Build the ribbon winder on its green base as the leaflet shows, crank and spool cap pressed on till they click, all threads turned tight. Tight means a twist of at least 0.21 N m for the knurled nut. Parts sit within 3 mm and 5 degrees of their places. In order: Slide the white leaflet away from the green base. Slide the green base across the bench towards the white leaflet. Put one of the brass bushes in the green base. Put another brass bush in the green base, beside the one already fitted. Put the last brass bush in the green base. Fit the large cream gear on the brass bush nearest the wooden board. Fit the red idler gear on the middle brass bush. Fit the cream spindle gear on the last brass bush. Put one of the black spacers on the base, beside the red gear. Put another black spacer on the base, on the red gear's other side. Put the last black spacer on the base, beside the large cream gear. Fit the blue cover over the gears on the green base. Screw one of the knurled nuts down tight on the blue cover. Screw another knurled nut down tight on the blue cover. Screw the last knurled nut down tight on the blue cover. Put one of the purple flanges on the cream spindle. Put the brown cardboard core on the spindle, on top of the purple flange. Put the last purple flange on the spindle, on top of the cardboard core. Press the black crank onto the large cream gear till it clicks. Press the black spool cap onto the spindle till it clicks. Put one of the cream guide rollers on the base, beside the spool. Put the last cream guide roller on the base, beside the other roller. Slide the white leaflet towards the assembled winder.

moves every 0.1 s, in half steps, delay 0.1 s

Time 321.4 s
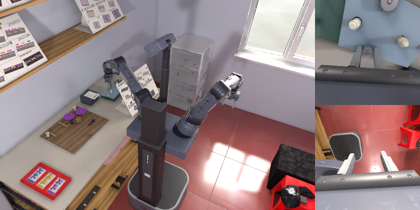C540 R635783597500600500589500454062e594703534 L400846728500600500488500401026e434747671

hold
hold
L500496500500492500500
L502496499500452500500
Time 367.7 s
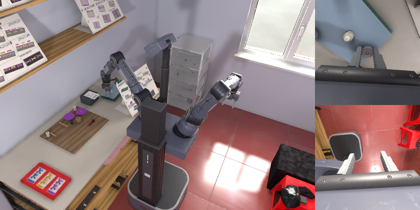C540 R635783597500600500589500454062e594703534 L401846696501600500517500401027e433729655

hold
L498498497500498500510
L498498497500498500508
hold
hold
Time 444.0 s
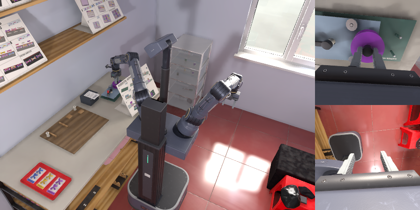C540 R635783597500600500589500454062e594703533 L416837734500600500539500592024e458740679

L500490497
L500490497
L499492498
hold
hold
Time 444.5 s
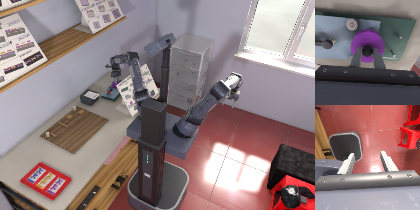C540 R635783597500600500589500454062e594703533 L416836734500600500539500592024e458739679

L499496498
L499500498501500502510
hold
L500500497
hold
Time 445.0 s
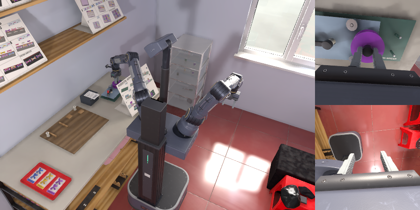C540 R635783597500600500589500454062e594703533 L416837734500600501539500592024e458739679

hold
hold
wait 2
L496476495
L491456487500498500503
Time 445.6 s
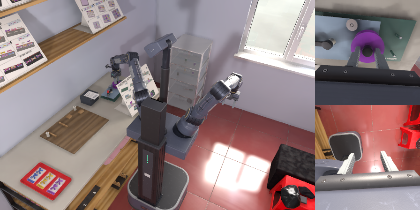C540 R635783597500600500589500454062e594703533 L416836733500600500539500592034e458739678

L478458474500492500500
L464472462500486500500e495482486
L449486448500482500500e487486485
L441494437500478500500
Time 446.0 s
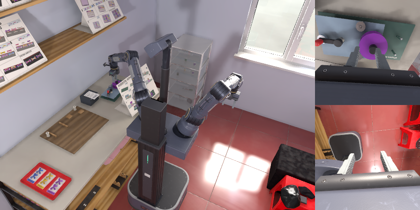C540 R635783597500600500589500454062e594703533 L410829728499600501532500595037e456734675

L428498426500476500500
L425498421500474500500
L424498420500474500500
L424496420500474500500
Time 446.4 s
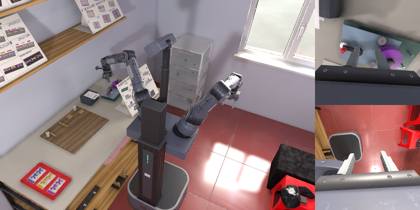C540 R635783597500600500589500454062e594703533 L395829712500600500514500599037e449732670

L424498420500474500500
L421498416500472500500
L424498420500472500500
L424498420500474500500
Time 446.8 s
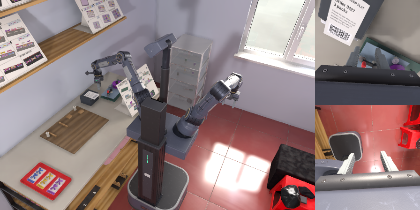C540 R635783597500600500589500454062e594703533 L378829695500600500494500600037e440733665

L424498420500474500500
L424498420500474500500
L421498419500472500500
L424498420500474500500
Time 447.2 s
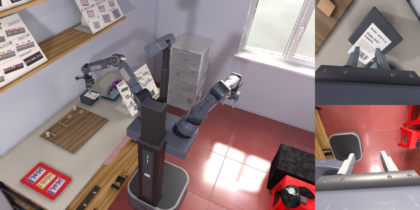C540 R635783597500600500589500454062e594703533 L362829678500600500475500597037e429738660

L424498420498474501500
L427498425500474500500
L439498438501474502500
L451502447501476502500
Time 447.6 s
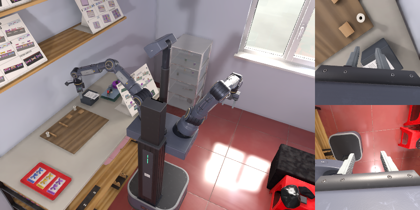C540 R635783597500600500589500454062e594703533 L344829661500600500455500589037e419746653

L461514457500484500500
L466526463500492500500
L477532475
L492530489
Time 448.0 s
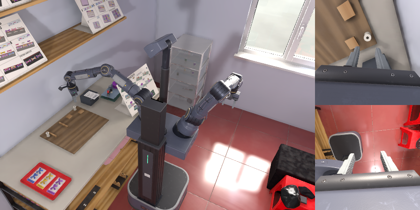C540 R635783597500600500589500454062e594703533 L337833654500600500448500585037e412754648

L500518497
hold
L502498499
hold
L502500499
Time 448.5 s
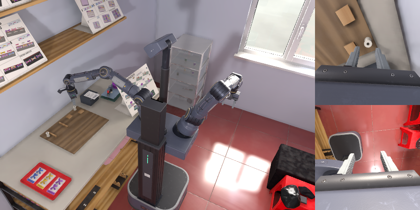C540 R635783597500600500589500454062e594703533 L337836653500600500448500585037e412755648

L502514499
L502528499
L500540500
L500542500
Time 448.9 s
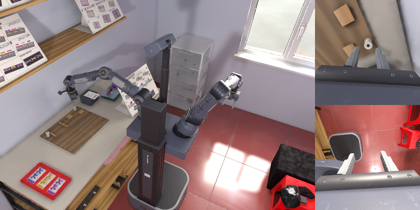C540 R635783597500600500589500454062e594703533 L337843653500600500448500585037e411758648

L500544500
L500544500
L501540502
L503532500
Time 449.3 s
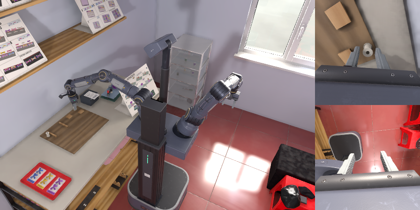C540 R635783597500600500589500454062e594703533 L337851654500600500448500585037e409764648

L502518499
hold
hold
L502498499500500500476
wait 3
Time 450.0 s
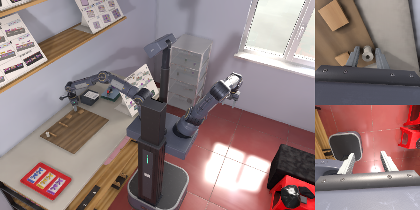C540 R635783597500600500589500454062e594703533 L337854654500600500448500585037e409766648

hold
hold
hold
hold
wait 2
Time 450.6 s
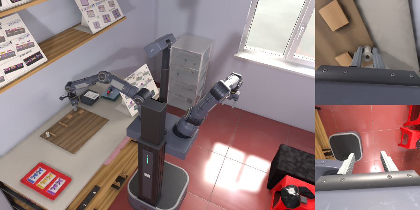C540 R635783597500600500589500454062e594703533 L337854654500600500448500585023e409766648

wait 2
L502472499
L502444499e512472509
L503412500e515454507
L505398504
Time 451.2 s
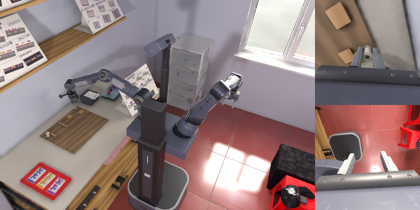C540 R635783597500600500589500454062e594703533 L337844654500600500448500585023e411760649

L517398517500504500500
L536418533500508500500
L559452556500516500500
L573484573497522500500
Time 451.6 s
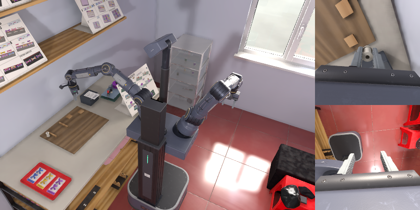C540 R635783596500600500589500454062e594703533 L343827661500600501453499588023e418746653

L582500581499524498500
L582502581500524500500
L582502581500524500500
L582500581500524500500
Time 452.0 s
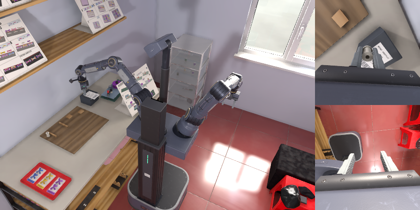C540 R635783597500600500589500454062e594703533 L360827678500600500470500595023e431738661

L581500580500522500500
L580500582500522500500
L583502583500522500500e548490532
L581502580502522499500
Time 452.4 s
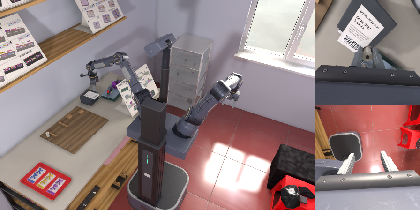C540 R635783597500600500589500454062e594703533 L380828698499600500488500599023e441734666

L582502581502524499500
L579500581500524500500
L579500581500522500500
L581502580500522500500
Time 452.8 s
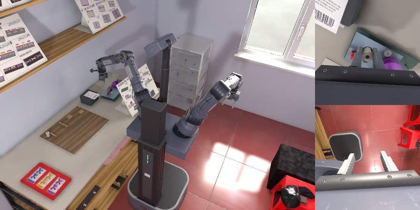C540 R635783597500600500589500454062e594703534 L394828713500600500503500600023e450733672

L581502580500524500500
L582500581500524500500
L580500582502522499500
L577502578502522499500
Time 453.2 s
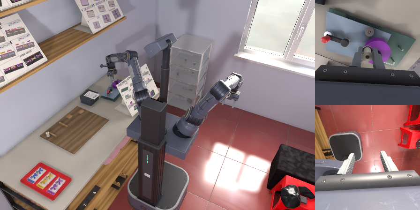C540 R635783597500600500589500454062e594703534 L412829731500600500520500598023e458736677

L573500573500522500500
L571500569500520500500
L558504559502518499500
L548514549502516499500
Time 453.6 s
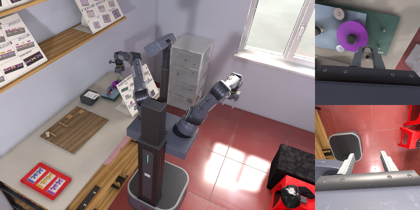C540 R635783597500600500589500454062e594703533 L426830746500600500534500594023e463743683

L534536532500510500500
L523558521500504500500
L509554508
L501538502
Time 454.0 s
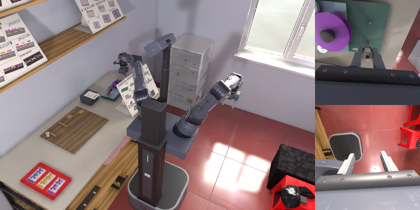C540 R635783597500600500589500454062e594703533 L431840751500600499538501592023e464752687

L500518497
hold
hold
hold
hold
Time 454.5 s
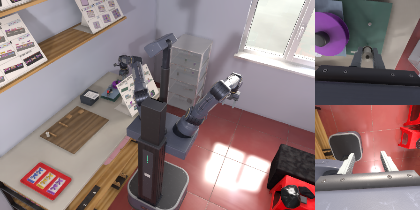C540 R635783597500600500589500454062e594703533 L431843751500600500538500592023e464753687

hold
L499496498
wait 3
L500500497
L498504497
L498508497
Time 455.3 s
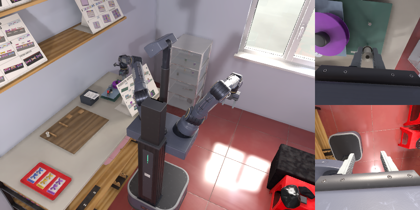C540 R635783597500600500589500454062e594703533 L431843751500600500538500592023e464753687

L500510497
L502510499
L500510497
L499508498
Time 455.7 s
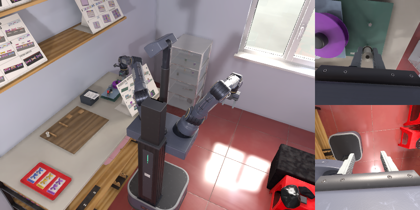C540 R635783597500600500589500454062e594703533 L431845751500600500538500592023e464755687

hold
hold
hold
L500510497
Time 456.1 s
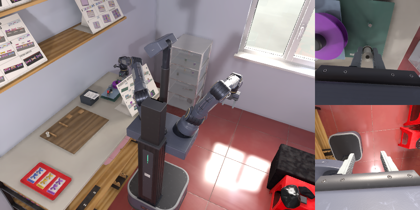C540 R635783597500600500589500454062e594703533 L431846751500600500538500592023e464755687

L500526497
L499534498
L499530498500500500510
L500518497501500502509
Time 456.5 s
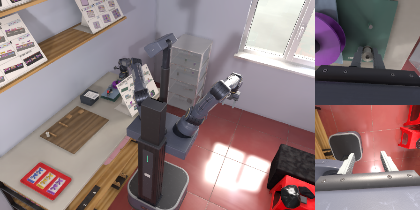C540 R635783597500600500589500454062e594703533 L431852751500600500538500592023e463759688

hold
L499500498500500500500
L499498498
hold
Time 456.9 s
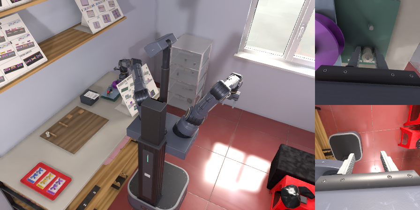C540 R635783597500600500589500454062e594703533 L431853751500600500538500592032e463759689

hold
hold
L502474499
L502448499
L502416499e513456491
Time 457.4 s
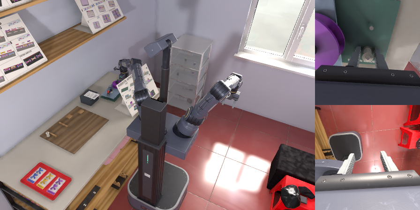C540 R635783597500600500589500454062e594703533 L431850751500600500538500592032e464756688

L498400494
L485402479500498500500
L466422458500494500500
L448454436500490500500
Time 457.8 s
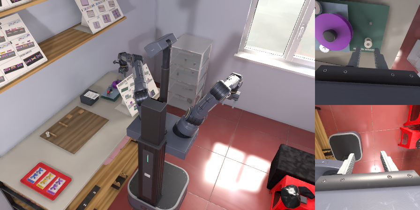C540 R635783597500600500589500454062e594703533 L428829747500600500537500593032e464743683

L435480421500488500500
L430496415499486498500
L428496416500486500500
L428496416498486501500
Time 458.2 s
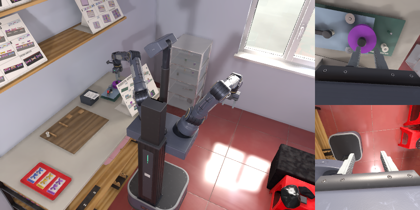C540 R635783597500600500589500454062e594703533 L415827732500600500528500596032e459734676

L428496412498486501500
L429498413500488500500
L427496415500488500500
L429496413500486500500
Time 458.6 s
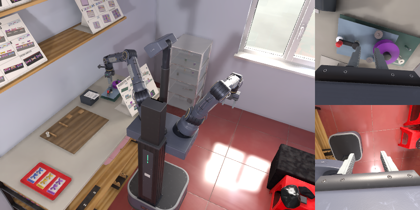C540 R635783597500600500589500454062e594703534 L400827715500600500519500598032e451730670

L428496412500486500500
L427496415500486500500
L427496415500486500500
L430496415500486500500
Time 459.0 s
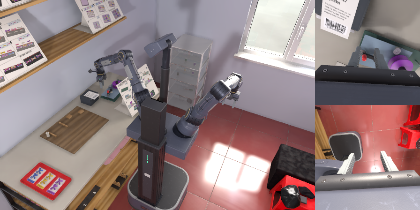C540 R635783597500600500589500454062e594703534 L384826697500600500509500600032e443729664

L430496415500486500500
L427496415498486501500
L427496415498488501500
L429498413500488500500
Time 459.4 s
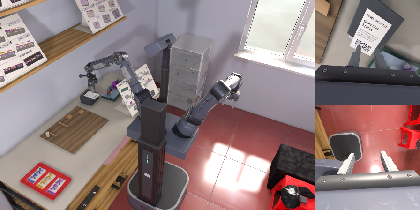C540 R635783597500600500589500454062e594703534 L369826679500600500499500600032e434731659

L431500417500486500500
L432510418500486500500e456534480
L441524429501488502500
L464548454
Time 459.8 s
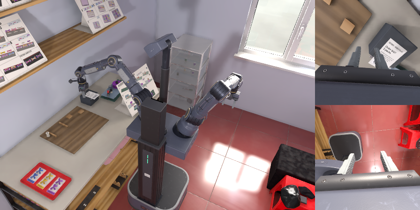C540 R635783597500600500589500454062e594703534 L353828660500600500488500599032e424738654

L486562481
L498556497
L500538500
L502518499
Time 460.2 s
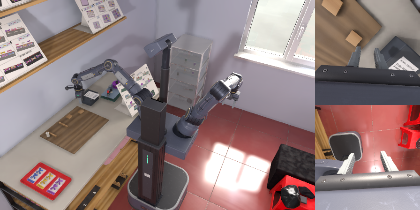C540 R635783597500600500589500454062e594703534 L351840658500600500487500599032e420744654

hold
L502498499
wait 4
L503498500
hold
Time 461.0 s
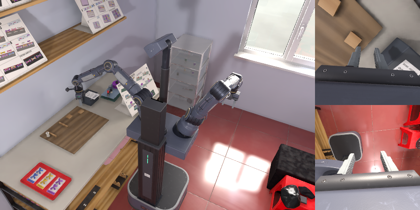C540 R635783597500600500589500454062e594703534 L351840658500600500488500599032e420745654

hold
hold
B496500500
B486500500
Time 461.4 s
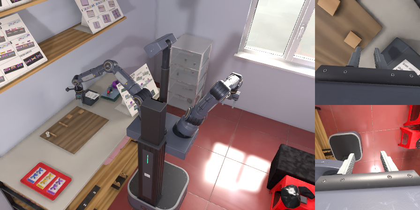C540 R635783596500600500589500454062e594703533 L351840658499600500488500599032e420745654

B471499501
B457499502
B448499502
B442499501
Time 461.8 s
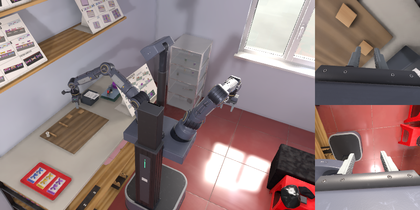C540 R628783582500600500589500455062e586703518 L343840642500600500487500599032e413745639

B440498502
B444498502
B455499501
B466499501
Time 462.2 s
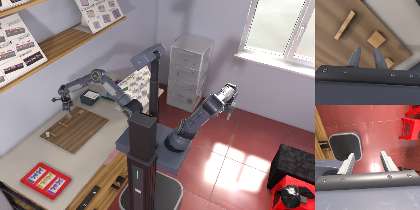C540 R618782561500600501589500455062e577703498 L333840620500600500487500599032e403745618

B480500501
hold
hold
hold
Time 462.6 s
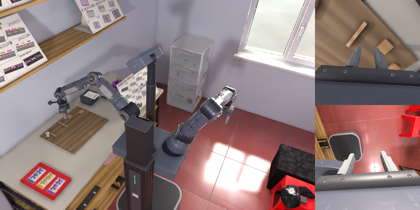C540 R615783558500600500589500455062e575703494 L331840616500600500487500599032e400745613

hold
hold
L492498481500488500506
L478500462500474500500
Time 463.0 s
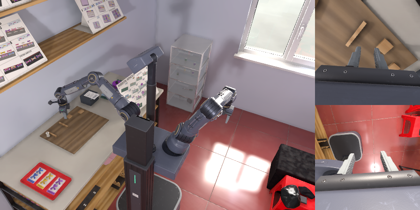C540 R615783557500600500589500455062e575703494 L330840613500600500481500598033e400745613

L463502438500460500500
L452502423500450500500
L447500413501444502500
L447500413501442502500
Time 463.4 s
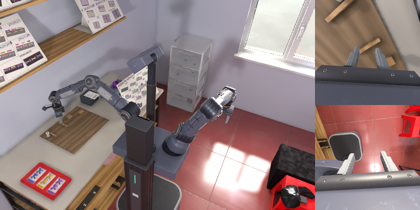C540 R615783557500600500589500455062e575703494 L321841600500600500452500588038e393751606

L450502413500442500500
L450502417502444499500
L457502427501452502500
L463500438501460502500
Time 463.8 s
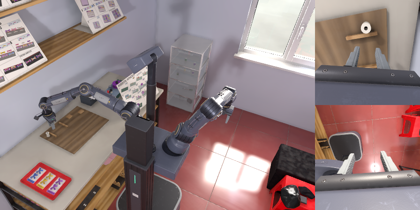C540 R615783557500600500589500455062e575703494 L310842582500600500421500561038e385761594

L475500459501472502500
L483500470500480500500
L492498486500490500500
hold
